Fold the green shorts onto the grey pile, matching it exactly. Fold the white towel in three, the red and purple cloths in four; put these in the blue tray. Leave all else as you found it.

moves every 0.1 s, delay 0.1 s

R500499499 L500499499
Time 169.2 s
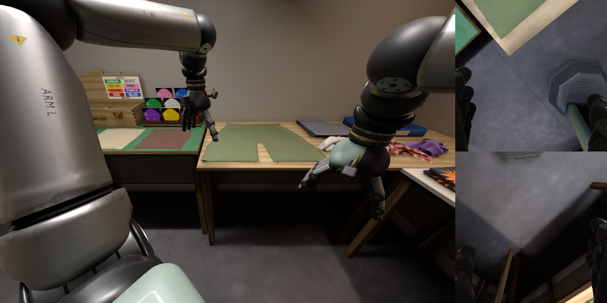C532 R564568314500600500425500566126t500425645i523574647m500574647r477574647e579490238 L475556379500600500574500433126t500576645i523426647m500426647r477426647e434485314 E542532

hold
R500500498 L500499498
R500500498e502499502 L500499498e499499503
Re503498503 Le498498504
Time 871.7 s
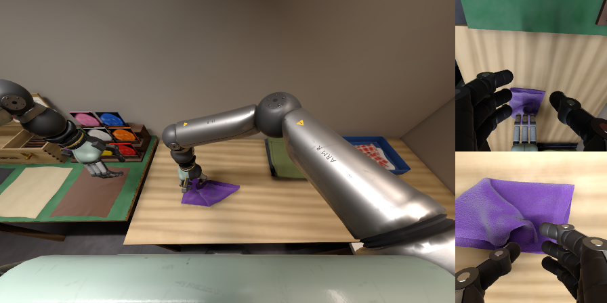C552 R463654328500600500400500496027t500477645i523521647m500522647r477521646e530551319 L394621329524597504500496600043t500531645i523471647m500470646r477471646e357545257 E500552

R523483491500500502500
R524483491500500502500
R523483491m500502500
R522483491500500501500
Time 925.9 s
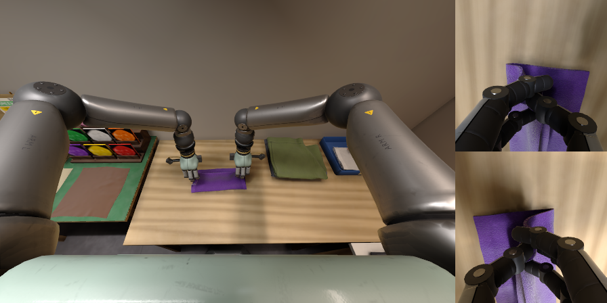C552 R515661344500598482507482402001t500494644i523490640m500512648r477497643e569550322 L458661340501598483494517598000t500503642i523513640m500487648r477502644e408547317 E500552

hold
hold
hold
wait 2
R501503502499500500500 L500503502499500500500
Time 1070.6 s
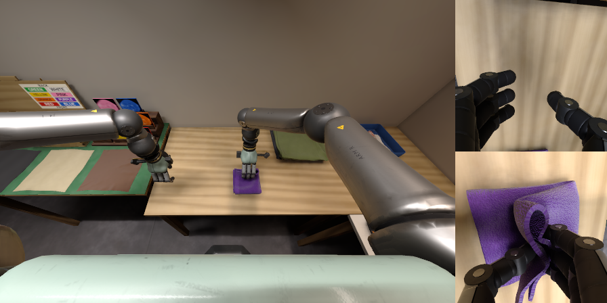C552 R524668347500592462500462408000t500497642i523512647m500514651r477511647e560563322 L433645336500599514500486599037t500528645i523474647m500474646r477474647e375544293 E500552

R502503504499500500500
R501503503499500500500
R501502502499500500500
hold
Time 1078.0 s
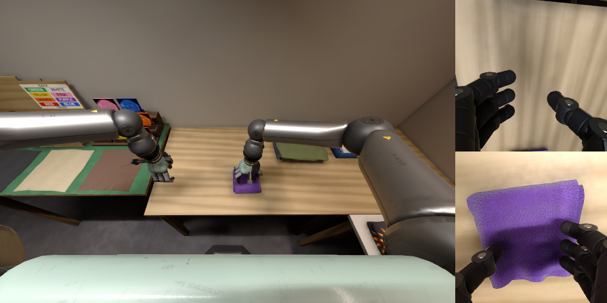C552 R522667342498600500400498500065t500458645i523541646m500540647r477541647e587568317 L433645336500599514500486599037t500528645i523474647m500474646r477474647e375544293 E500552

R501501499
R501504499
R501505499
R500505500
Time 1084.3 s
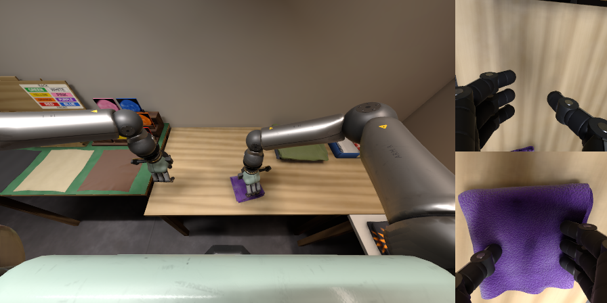C552 R524672333501600498539498408066t500457645i523541647m500541647r477541647e583559319 L433645336500599514500486599037t500528645i523474647m500474646r477474647e375544293 E500552

R501500496500488500500r500501500
R501500496500487500500i500501500
R501500496500487500500
R501500496500487500500r500500499
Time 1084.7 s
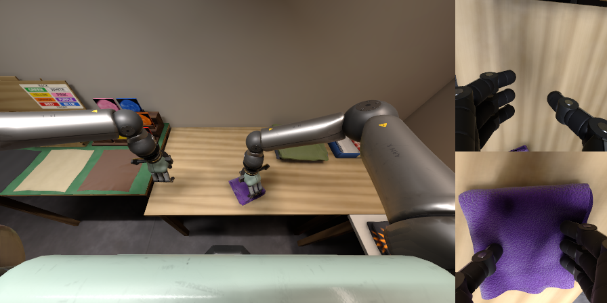C552 R524672332501600498555498417066t500458646i523541647m500541647r477542647e582558320 L433645336500599514500486599037t500528645i523474647m500474646r477474647e375544293 E500552

R501500496500487500500
R501500496500488500500t500500499
R502500496500488500500
R501500496500487500500
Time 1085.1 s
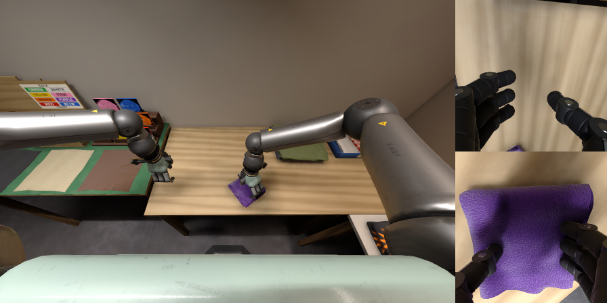C552 R524672331502600498570497429066t500458645i523541647m500541647r477541646e582557320 L433645336500599514500486599037t500528645i523474647m500474646r477474647e375544293 E500552

R501500496500487501500
R501500496500487501500t500499500
R501500497500487500500
R501500497501487500500r500500501
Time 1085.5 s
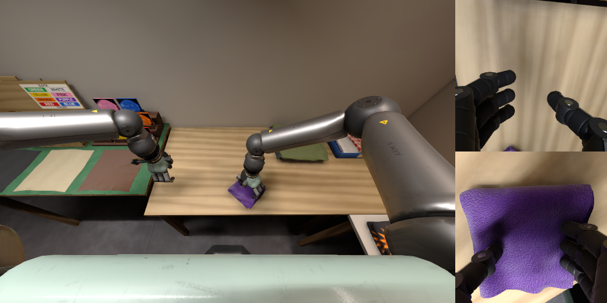C552 R524672330502600499583498444066t500458645i523541647m500541647r477541646e581556320 L433645336500599514500486599037t500528645i523474647m500474646r477474647e375544293 E500552

R501500496500488500500i500500499
R501500496500488500500
R501500496500487500500
R501500496500487500500
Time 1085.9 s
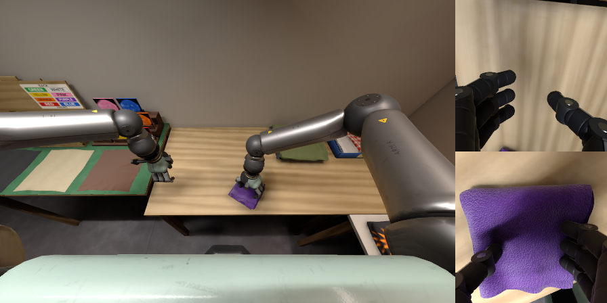C552 R524672328502600499592498460066t500457645i523541646m500541647r477541647e581554321 L433645336500599514500486599037t500528645i523474647m500474646r477474647e375544293 E500552

R501500496500487500500
R501500497500487500500i500500501
R501500497500487501500r500501500
R502500496500488501500
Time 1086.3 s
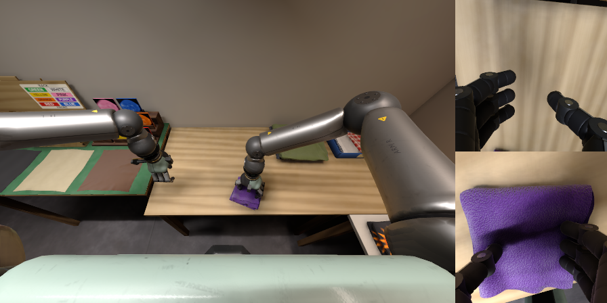C552 R525672327502600499598498479066t500457645i523541646m500541647r477541647e580553321 L433645336500599514500486599037t500528645i523474647m500474646r477474647e375544293 E500552

R502500496500488500500
R501501496500488500500r500501499
R500500494500491500500
R501500492500495500500
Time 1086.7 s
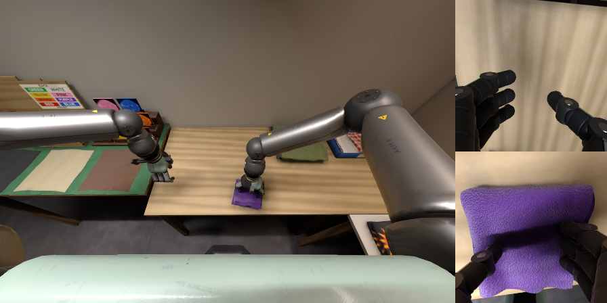C552 R525672326502600500600498496066t500457645i523541647m500541647r477541647e580552321 L433645336500599514500486599037t500528645i523474647m500474646r477474647e375544293 E500552

R501500490t500499501
R501500489500498500500
R501500489
R501500489
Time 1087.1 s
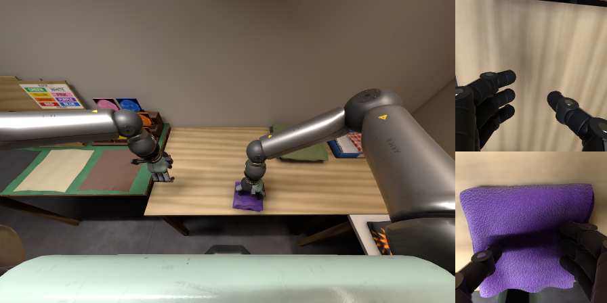C552 R525672322502600500600498501066t500457645i523541647m500541647r477541646e580552321 L433645336500599514500486599037t500528645i523474647m500474646r477474647e375544293 E500552

R501501490r500500501
R501501490
R501500489t500499500
R500500489
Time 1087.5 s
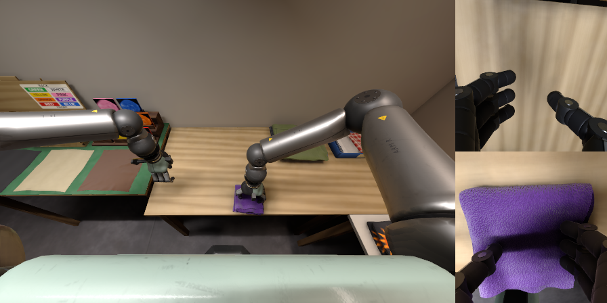C552 R525672318502600500600498501066t500457646i523541647m500541647r477541647e580553321 L433645336500599514500486599037t500528645i523474647m500474646r477474647e375544293 E500552

R500500489t500499499
R500501490
R501501490
R501500489
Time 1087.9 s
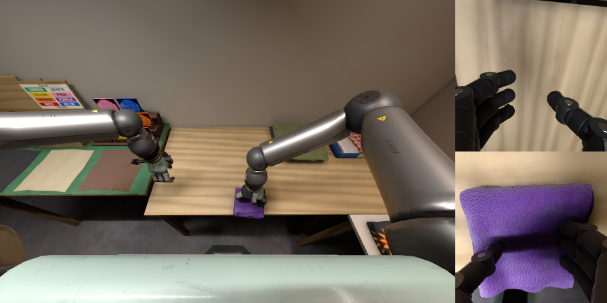C552 R525672314502600500600498501066t500457645i523541647m500541647r477541647e580553321 L433645336500599514500486599037t500528645i523474647m500474646r477474647e375544293 E500552

R501500489
R501501490
R501501489i500499499m500500499
R500500490
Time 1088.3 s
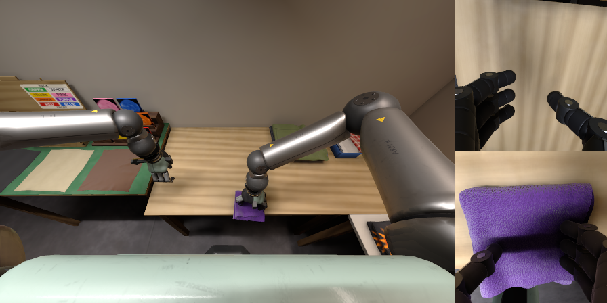C552 R525672310502600500600498501066t500457645i523541647m500541647r477541647e580554321 L433645336500599514500486599037t500528645i523474647m500474646r477474647e375544293 E500552

R500500493t500500501r500501500
Rm500501500
Ri500501500r500501499
Ri500501501m500501501
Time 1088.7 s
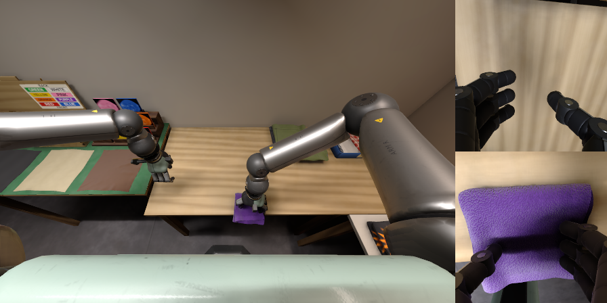C552 R525672308502600500600498501066t500457645i523541647m500541646r477541646e580555321 L433645336500599514500486599037t500528645i523474647m500474646r477474647e375544293 E500552

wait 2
R501499499
R501495499500501500500t500495499i500505500m500505500r500504500
R501490500500502501500t500491499i500510500m500509500r500509500
R501488500500503501500t500486499i500513500m500512500r500511501
R501488500501504501500t500487500i500511500m500511500r500511501
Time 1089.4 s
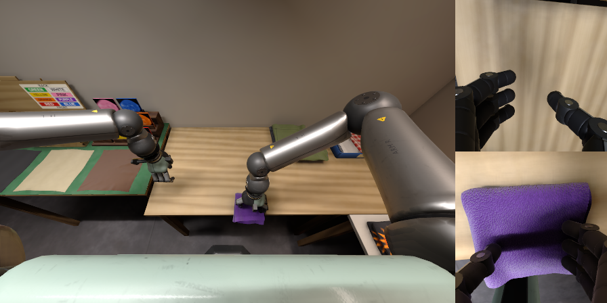C552 R525669308502600500600498499077t500453645i523547647m500547647r477547646e582552320 L433645336500599514500486599037t500528645i523474647m500474646r477474647e375544293 E500552

R500490503502508501500t500489500i500510500m500510500r500510500
R500492506502514501500i500506500
R500494506503516501500
R500495506503516502500
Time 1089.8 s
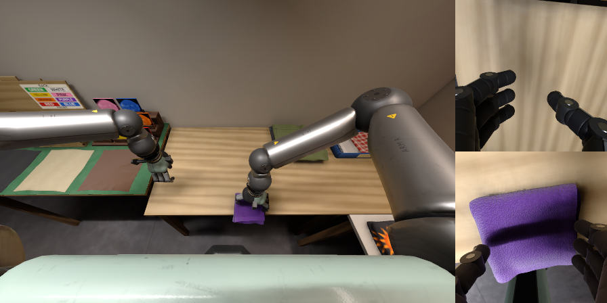C552 R525666310501600502599500483099t500441645i523558647m500558647r477558647e584551320 L433645336500599514500486599037t500528645i523474647m500474646r477474647e375544293 E500552

R500494507503517502500
R500494507503517502500
R500494506503516501500
R500494506503516501500
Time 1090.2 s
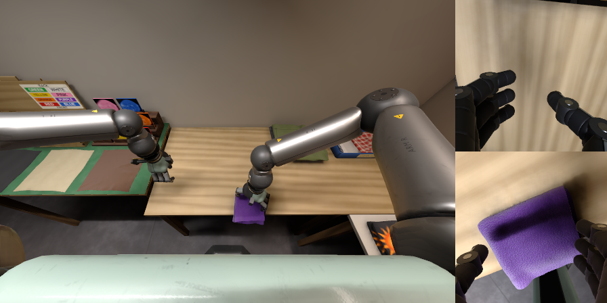C552 R525663313499600507591504459101t500440645i523558647m500558647r477558646e586551319 L433645336500599514500486599037t500528645i523474647m500474646r477474647e375544293 E500552

R499494507504516501500
R499494507504517502500e500498500
R500494506503517502500e500497500
R500495507503516502500e500498500
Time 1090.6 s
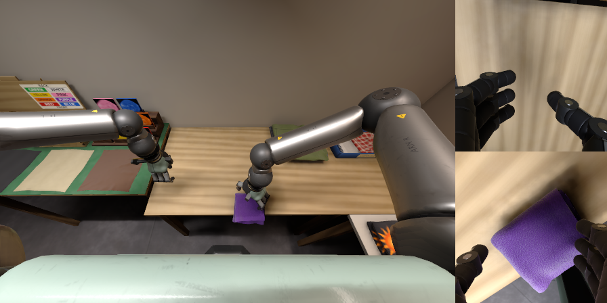C552 R524661317499599512578508438101t500440645i523558647m500558647r477558646e586550319 L433645336500599514500486599037t500528645i523474647m500474646r477474647e375544293 E500552

R500496507504516503500
R500498508505516504500
R500499508505517504500
R500499508505517504500
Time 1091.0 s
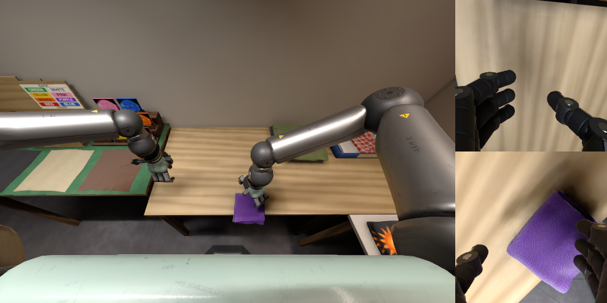C552 R524660321498598518560515422101t500440645i523558647m500558647r477558646e587551319 L433645336500599514500486599037t500528645i523474647m500474646r477474647e375544293 E500552

R500499508506516504500
R500498508506516505500
R500498508505517505500
R500499508505517504500
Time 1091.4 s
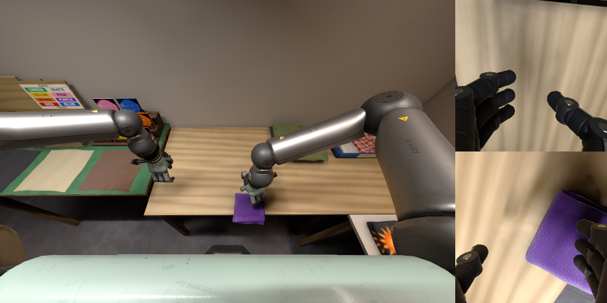C552 R524659325497596526538525411101t500440645i523558647m500558647r477558646e588553318 L433645336500599514500486599037t500528645i523474647m500474646r477474647e375544293 E500552

R500499508505517504500
R499498508506516504500
R499498508506516505500e495501502
R500499507505516504500
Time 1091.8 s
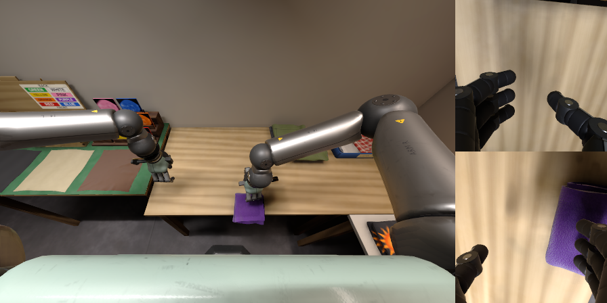C552 R523659329498594534512534407101t500440645i523558647m500558647r477558646e586554319 L433645336500599514500486599037t500528645i523474647m500474646r477474647e375544293 E500552

R500499504503510502500
hold
R501499499
hold
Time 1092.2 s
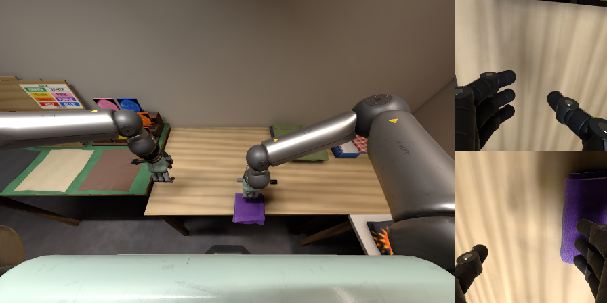C552 R523659331500593538500538407101t500440645i523558647m500558647r477558646e585555319 L433645336500599514500486599037t500528645i523474647m500474646r477474647e375544293 E500552

B499500500
B492500500
B478500500
B463500501
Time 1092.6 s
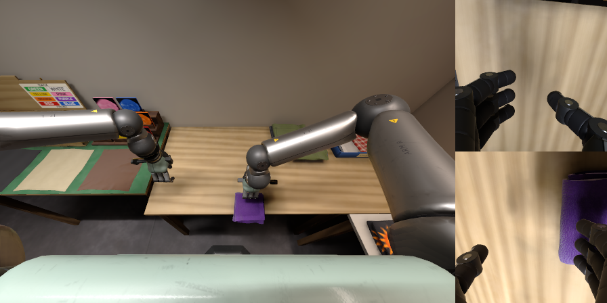C552 R523659329500593537500537407101t500440645i523558647m500558647r477558646e585554317 L433645335500599513500487599037t500528645i523474647m500474646r477474647e375544291 E500552

B451500501
B444500501
B442500500
B446500500
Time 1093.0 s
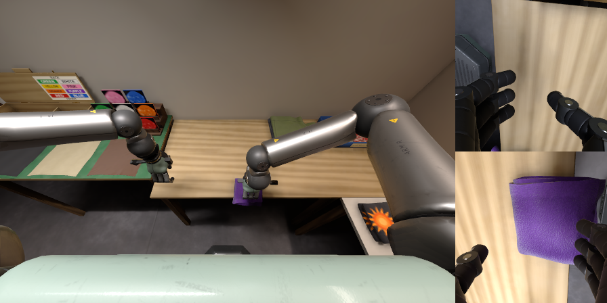C552 R523658331500593538500538407101t500440645i523558647m500558647r477558646e585555320 L433644336500599514500486599037t500528645i523474647m500474646r477474647e375544294 E500552

B455500500
B467500501
B483500501
hold
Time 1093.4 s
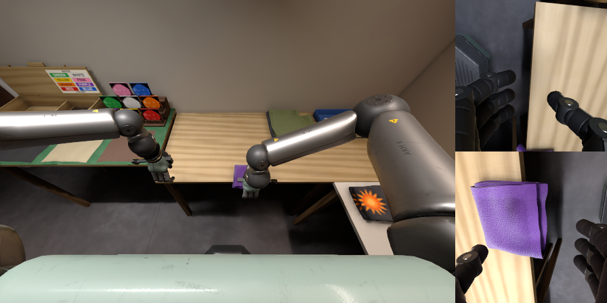C552 R523658332500593538500538407101t500440645i523558647m500558647r477558646e585555322 L433645338500599514500486599037t500528645i523474647m500474646r477474647e375544296 E500552

hold
hold
hold
hold
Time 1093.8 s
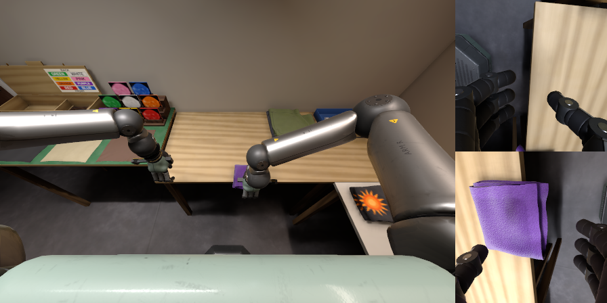C552 R523659330500593537500537407101t500440645i523558647m500558647r477558646e585555318 L433645336500599514500486599037t500528645i523474647m500474646r477474647e375544292 E500552

hold
hold
hold
hold
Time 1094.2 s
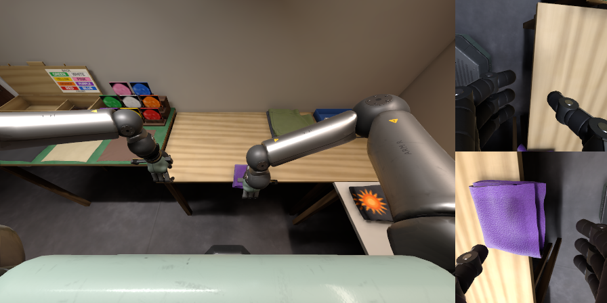C552 R523659331500593538500538407101t500440645i523558647m500558647r477558646e585555320 L433645337500599514500486599037t500528645i523474647m500474646r477474647e375544294 E500552

hold
R501503500506500500500
R501508502512500500500
R501510503514500500500
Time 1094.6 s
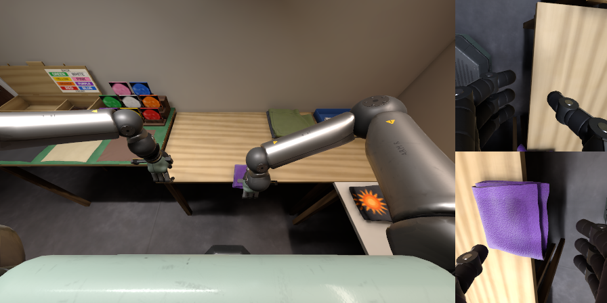C552 R523660332500589545500545411101t500440645i523558647m500558647r477558646e583557320 L433645336500599514500486599037t500528645i523474647m500474646r477474647e375544293 E500552

R501510504514500500500
R501510504514500500500
R501510504514500500500
R501510504514500500500
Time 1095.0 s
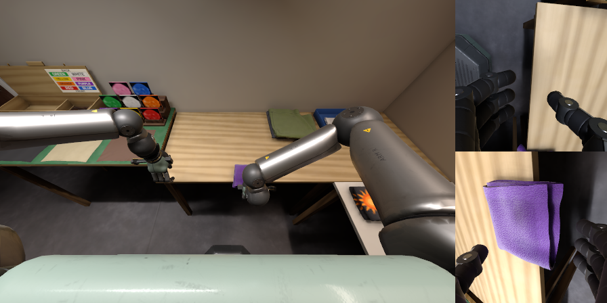C552 R523665334500578562500562422101t500440645i523558647m500558647r477558646e577565320 L433645336500599514500486599037t500528645i523474647m500474646r477474647e375544293 E500552

R501509503514500500500
R500505501e497520495
R500502499503500500500e501509497
hold
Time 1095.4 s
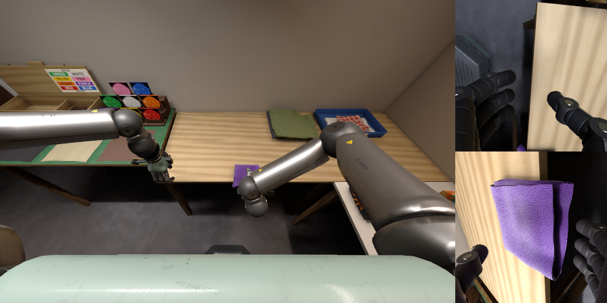C552 R523668336500570572500572430101t500440645i523558647m500558647r477558646e575574318 L433645336500599514500486599037t500528645i523474647m500474646r477474647e375544293 E500552

hold
hold
R500501498502500500500t500498500i500502500m500502500r500502500
R500503497504500500500
R501505496504500500500m500501500e503516494
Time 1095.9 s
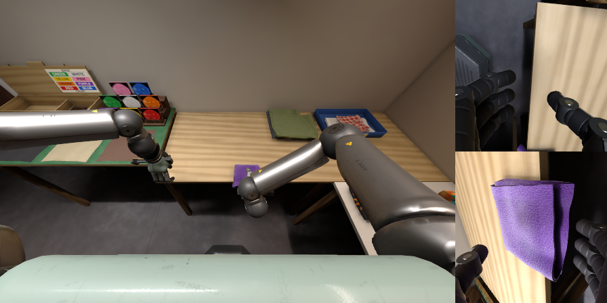C552 R523668336500568573500573432102t500439645i523559647m500559647r477559646e575578317 L433645336500599514500486599037t500528645i523474647m500474646r477474647e375544293 E500552

R501505496504500500500
R500504496505500501500
R500504496505500500500
R500505497505500500500
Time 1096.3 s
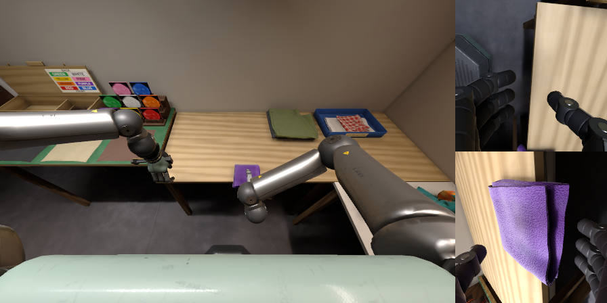C552 R523671335500563577500577437104t500438645i523560647m500560647r477560646e577585314 L433645336500599514500486599037t500528645i523474647m500474646r477474647e375544293 E500552

R500505497504500500500
R500504497504500500500e496502500
R500504497504500500500e496500501
R501504499e491496505
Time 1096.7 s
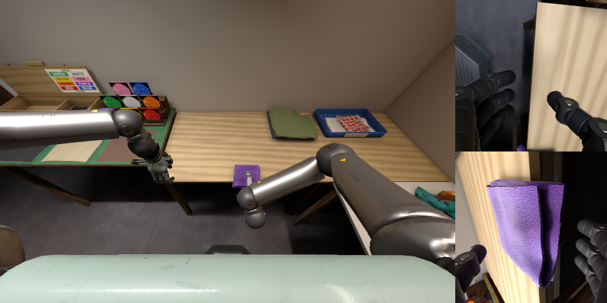C552 R523673334501558581500581442104t500438645i523560647m500560647r477560646e577588312 L433645336500599514500486599037t500528645i523474647m500474646r477474647e375544293 E500552

R500504501e487493508
R500503502e487490509
R500504502e487491508
R501504501e486492507
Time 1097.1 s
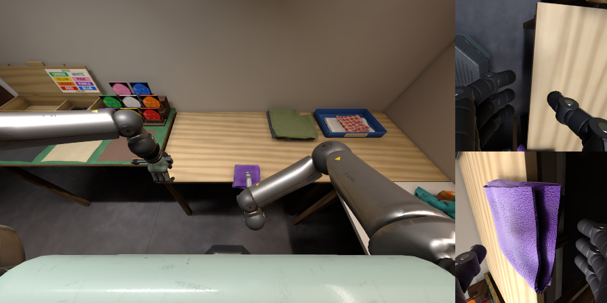C552 R523675335500557582500582443104t500438645i523560647m500560647r477560646e572586314 L433645336500599514500486599037t500528645i523474647m500474646r477474647e375544293 E500552

R501504502e486492507
R500503502e486492507
R501504502e486493506
R501504502e486493506
